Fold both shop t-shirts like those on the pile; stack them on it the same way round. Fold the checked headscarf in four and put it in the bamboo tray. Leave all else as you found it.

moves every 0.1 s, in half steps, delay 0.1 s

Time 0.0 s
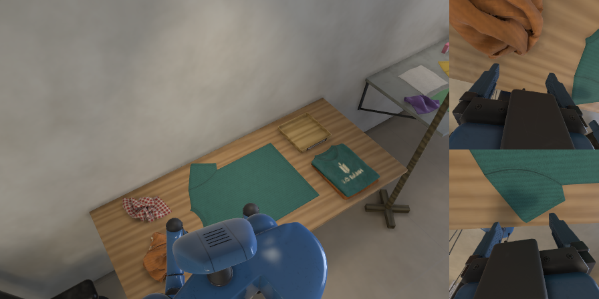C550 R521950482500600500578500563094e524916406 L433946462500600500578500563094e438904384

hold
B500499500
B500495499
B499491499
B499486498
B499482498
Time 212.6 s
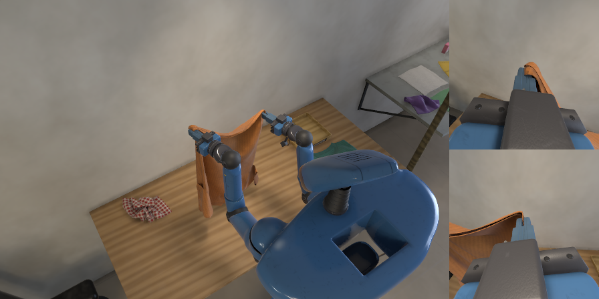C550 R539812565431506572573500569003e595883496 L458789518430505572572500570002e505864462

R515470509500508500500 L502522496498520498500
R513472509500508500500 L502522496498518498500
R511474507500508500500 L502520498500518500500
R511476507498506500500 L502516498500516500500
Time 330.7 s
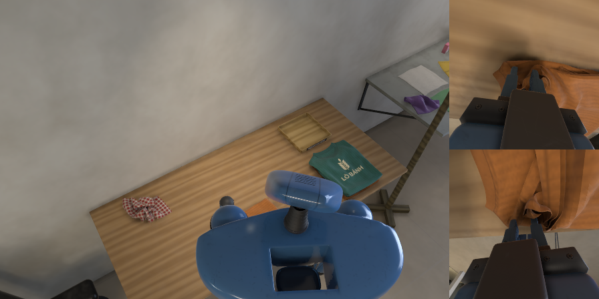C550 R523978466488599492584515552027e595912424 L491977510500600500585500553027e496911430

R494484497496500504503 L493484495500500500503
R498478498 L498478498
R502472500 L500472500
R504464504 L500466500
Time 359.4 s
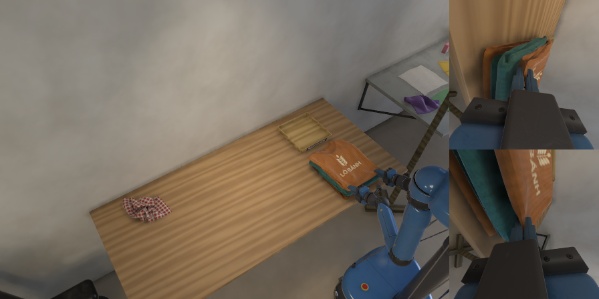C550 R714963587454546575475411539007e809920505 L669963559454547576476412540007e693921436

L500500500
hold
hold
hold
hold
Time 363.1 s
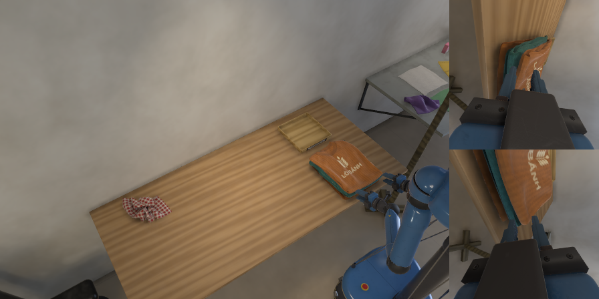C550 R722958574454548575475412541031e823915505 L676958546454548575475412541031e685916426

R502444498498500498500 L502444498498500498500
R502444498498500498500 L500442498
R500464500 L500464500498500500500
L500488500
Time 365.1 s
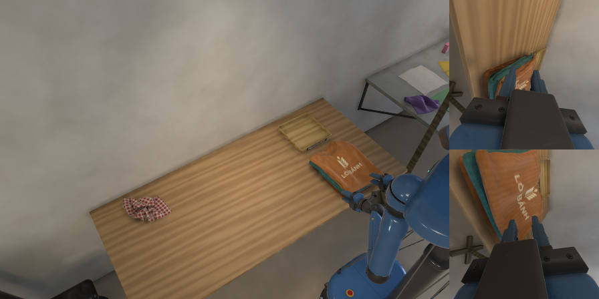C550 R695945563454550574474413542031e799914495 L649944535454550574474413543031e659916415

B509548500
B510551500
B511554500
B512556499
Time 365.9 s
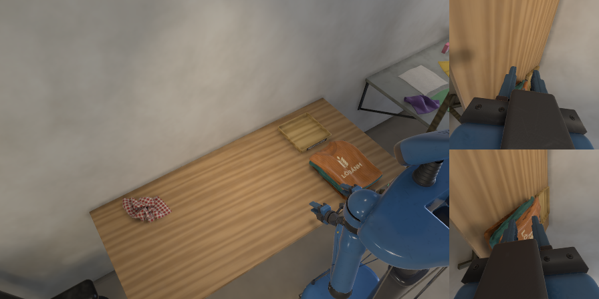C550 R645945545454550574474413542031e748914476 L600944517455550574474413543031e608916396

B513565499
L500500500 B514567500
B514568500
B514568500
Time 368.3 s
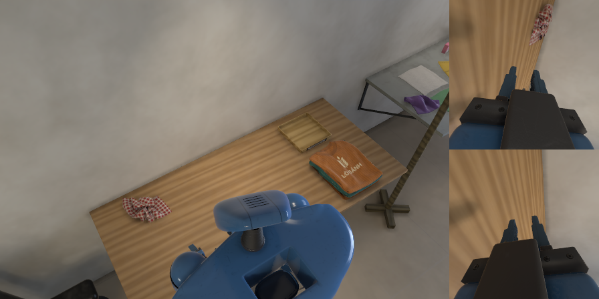C550 R491944488455550574474413542031e596914419 L446944460455550574474413543031e455916340

B507535500
B506531500
B505528500
B505525499
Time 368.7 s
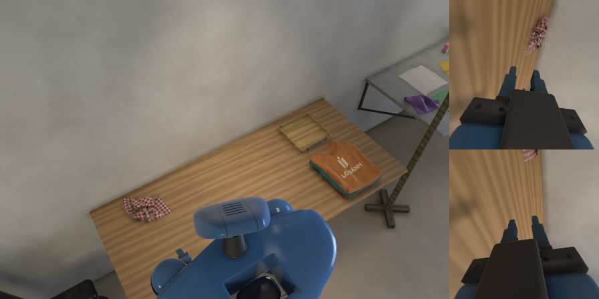C550 R477945483455550574474413542031e581914414 L431945455455550574474413543031e440916334

B505521499
B504517500
B502513500
B501509500
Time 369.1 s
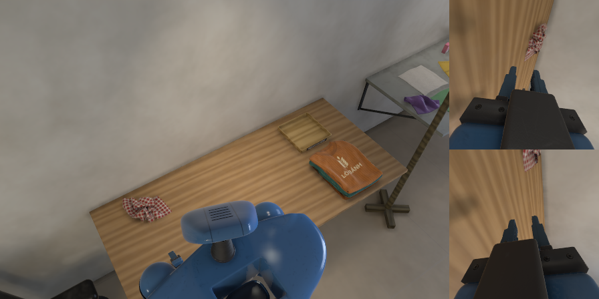C550 R468945480455550574474413543031e571914410 L423945452455550574474413543031e431916331

B501505500
hold
hold
hold
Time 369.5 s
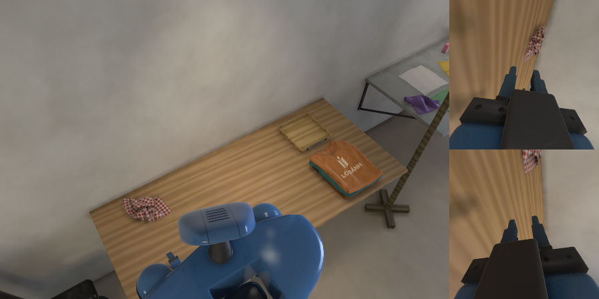C550 R467944479455550574474413543031e569914409 L421944451455550574475413543031e428916330

hold
hold
hold
R500506500e500508500 L500506500e500508500
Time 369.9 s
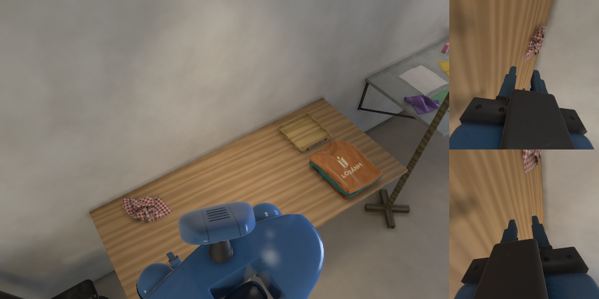C550 R467945479455550574474413543031e569914409 L421944451455550574475413543031e428916330

R500522500e500522500 L500522500e500522500
R500538500e500536500 L500538500e500536500
R500548500e500542500 L500548500e500542500
R500550500e500542500 L500550500e500542500
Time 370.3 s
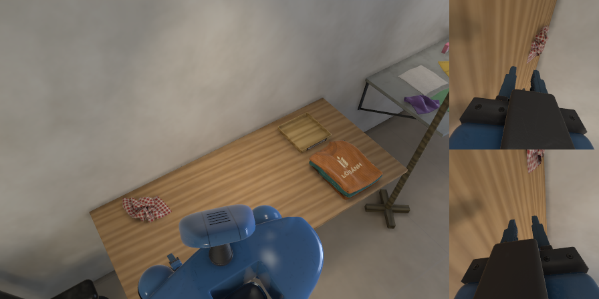C550 R467951479455550574474413543031e569918409 L421951451455550574475413543031e428920330

R500544500e500540500 L500544500e500540500
R500540500e500540500 L500540500e500540500
R500536500e500540500 L500536500e500540500
R500526500e500540500 L500526500e500540500
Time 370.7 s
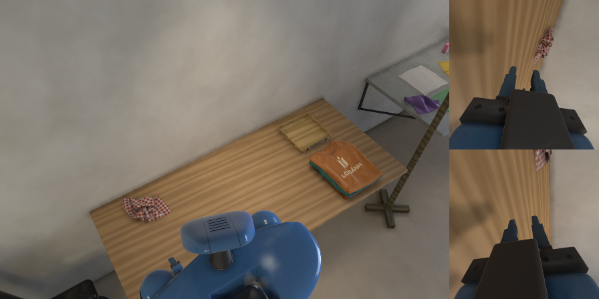C550 R467961479455550574474413543031e569927409 L421961451455550574475413543031e428929330

Re500524500 Le500524500
hold
hold
hold
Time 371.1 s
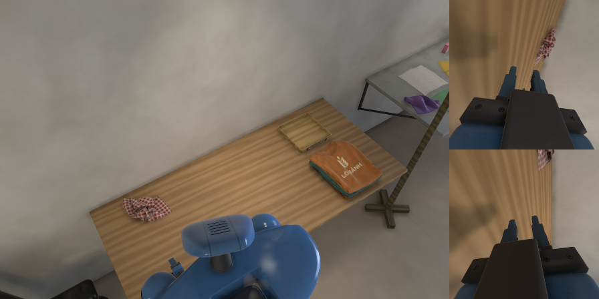C550 R467963479455550574474413543031e569933409 L421963451455550574475413543031e428935330

hold
R496498504496502500500 L496498502496502500500
R493492507492506501500 L490492505492506501500
R491490509490508503500 L489490507490508501500
R491490509490506503500 L489488507490508503500
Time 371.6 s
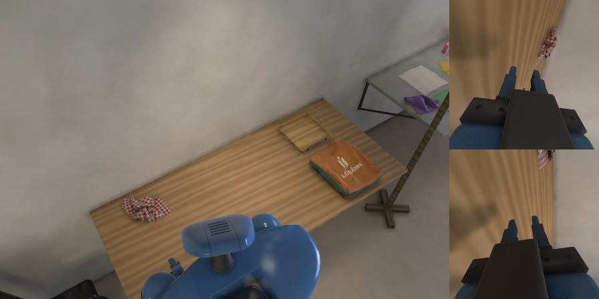C550 R466962480456552574476414546031e567934409 L420962452456552574476414546031e430935330

R491490511490508501500 L489488507490508503500
R491490511490508501503 L487486507488508503503
R489488511488510503500 L485486508488508503500
R487488513486510503500 L483486510488510503500
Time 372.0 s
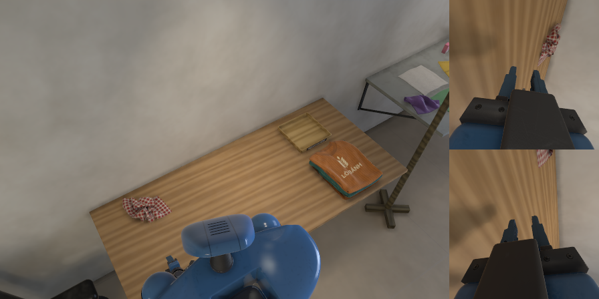C550 R464960482460557572480418553031e562936410 L418960453460557572481418554031e435936332

R485488513486510503500 L483484512486512501500
R483488516484512504500 L481484512484512502500
R482488518482512504500 L481482514482512504500
R480488518482512502500 L479482516480512506500
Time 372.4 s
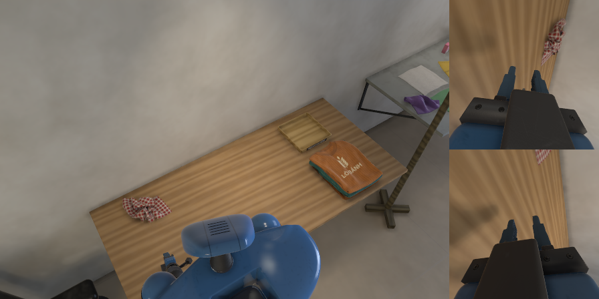C550 R461958485464563569487424563034e553939412 L414956456465564569487424564034e439938338

R480488520480514502500 L478482518480514504500
R478488522480516504500 L476482518478516504500
R476490522478518504500 L474482521478516504500
R474490525476518504500 L474484523476516504500
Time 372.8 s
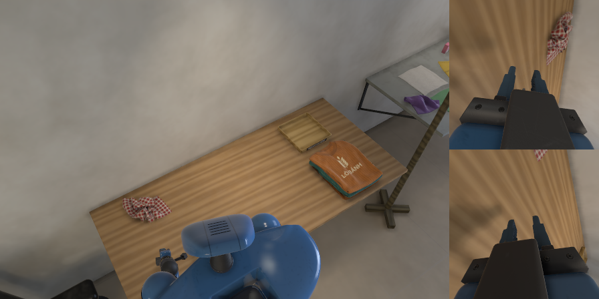C550 R457955489469572562496434575034e540942417 L409952459470573562497434575034e441941351

R472490527476518504500 L472484525474518504500
R470492527476518506500 L472486527475518506500
R469494529475518506500 L473488529475518506500
R467494529474518504503 L473490529474518504503
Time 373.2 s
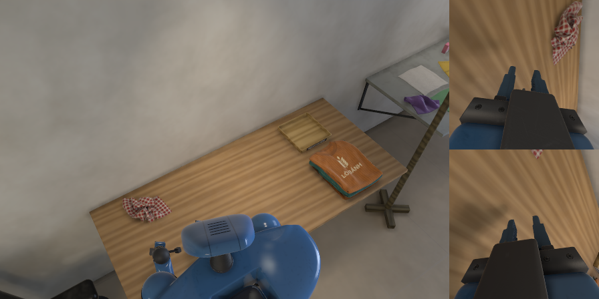C550 R450953495474581552510448585034e525943426 L403949465474582551511450586034e437943369

R467494529474518504500 L473492529472520505500
R467496529474520504500 L473494531474520504500
R467498531478524506500 L473496533478524504500
R465500532484526506503 L473498533482528502500
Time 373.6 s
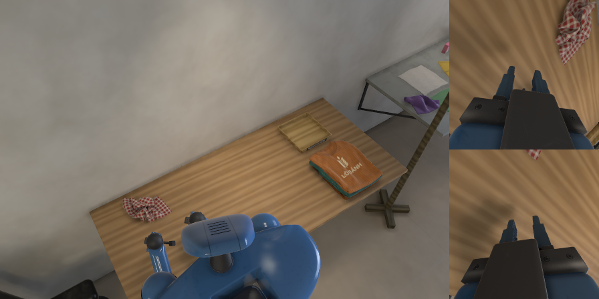C550 R442952503478590537527469591037e508939439 L396947472479591536528470591037e429939391

R465504530488528505500 L475498533486528501500
R465504530488528505500 L475498535486528501500
R467506529488528505500 L477498534486528501500
R467508531490526505500 L477498534488526501500
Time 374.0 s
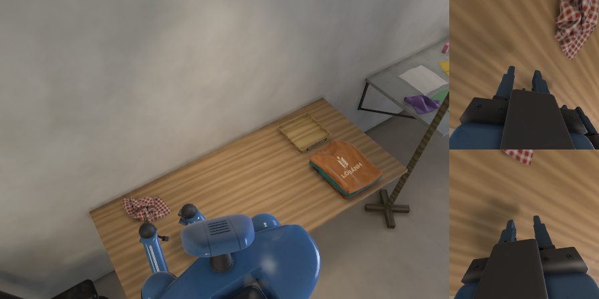C550 R434953510482593532547479586037e499934447 L390947480485594529548481586037e423934402

R467510529490524505500 L479500532488524499500
R466512527490524505500 L481500532488524499500
R468512525492524505500 L481498532490524501500
R472512525492522505500 L483498530490522501500
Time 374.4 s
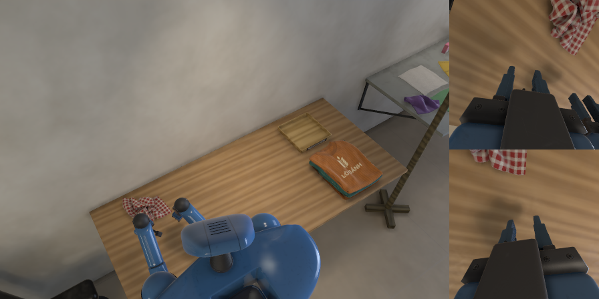C550 R428956515485595529561486578037e494930452 L386947486490597523561488578037e419930409

R474512523492518505500 L485498528490518501500
R474512521494516503500 L486500525492518501500
R476510520494516503500 L488500525492516501500
R478510518494516505500 L488498523494514501500
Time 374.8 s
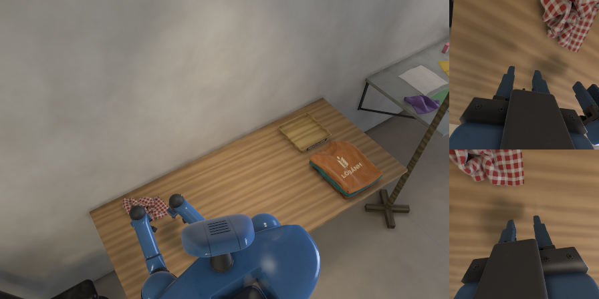C550 R421959521487596525574492567037e487924458 L382947493493598517574494567037e415923418

R479510516494514505500 L488498521494514501500
R481510516494514503500 L490498519494514501500
R481508516496512502500 L492498517494512501500
R483508514496510502500 L492498517494512501500
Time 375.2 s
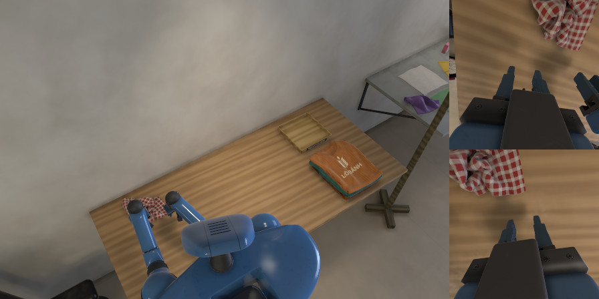C550 R417961524487597523580497560037e484921461 L380947498494599513580497560037e413919422

R485508511496510502500 L492500517496510500500
R487508511496510502500 L493500515496510500500
R491504507 L495498509
R498500502500502500500
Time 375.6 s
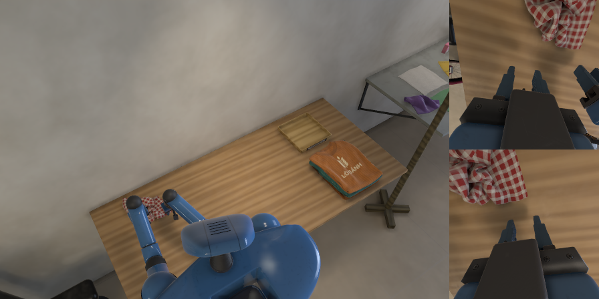C550 R413963528487597520585500553037e481916464 L378947502495599509585500553037e411915427

hold
hold
hold
B504500500
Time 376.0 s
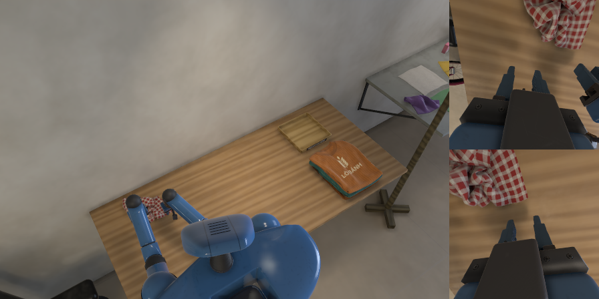C550 R413963528488597521585500552037e480916464 L378947502495599509585500553037e411915427

B511500500
B516500500
B515500500
B509500500
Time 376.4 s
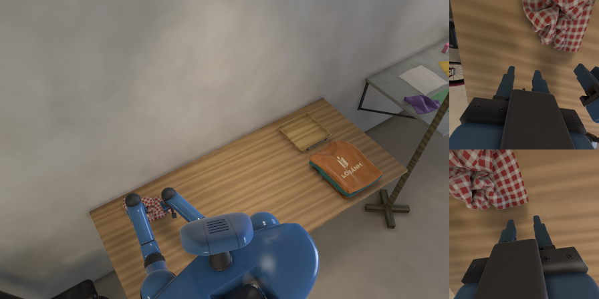C550 R411963531487597521585500552037e479916468 L376947505495599509585500553037e409915430

L502498498
hold
hold
hold
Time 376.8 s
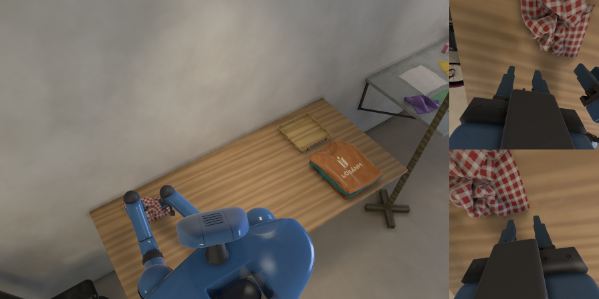C550 R409964533488597521585500552037e477916470 L374947507495599509585500553037e408915432

hold
hold
hold
hold
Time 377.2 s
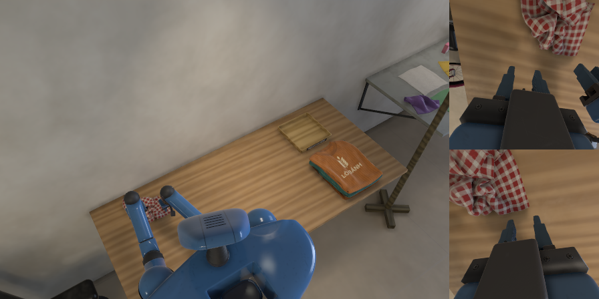C550 R409964533488597521585500552037e477916469 L374947507495599509585500553037e408915432

hold
hold
R500504500 L500504500
R500518502e500518500 L500518502e500518500
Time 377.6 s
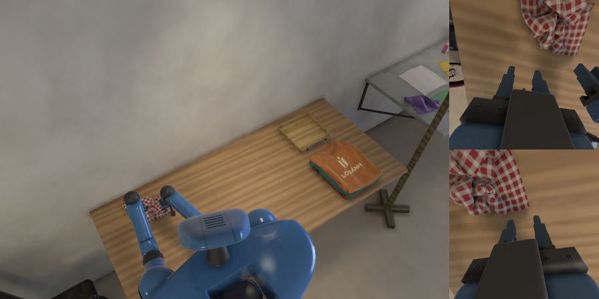C550 R410963533488597521585500552037e477916469 L375947507495599509585500553037e408915432

R500536500e500536500 L500536500e500536500
R500546500e500544500 L500546500e500544500
R500546500e500542500 L500546500e500542500
R500542500e500540500 L500542498e500542500
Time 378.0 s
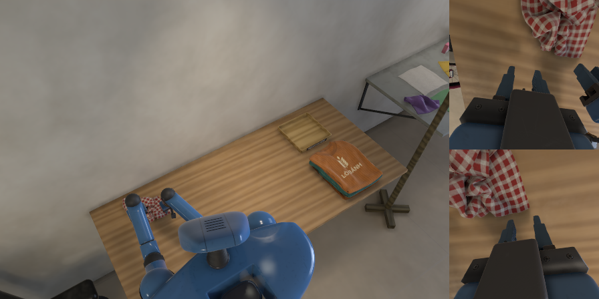C550 R410970533488597521585500552037e477923469 L375954507495599509585500553037e408921432

R500530500e500540500 L500530498e498538502
R500512500e498524500 L500512500
hold
hold
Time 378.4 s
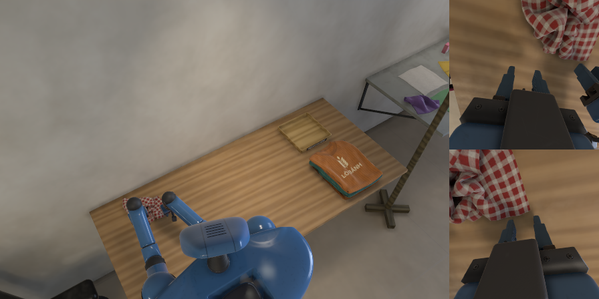C550 R410977533488597521585500552037e477930470 L375961507495599509585500553037e408929432

hold
hold
R498502502500504500500
R497500506500510500497
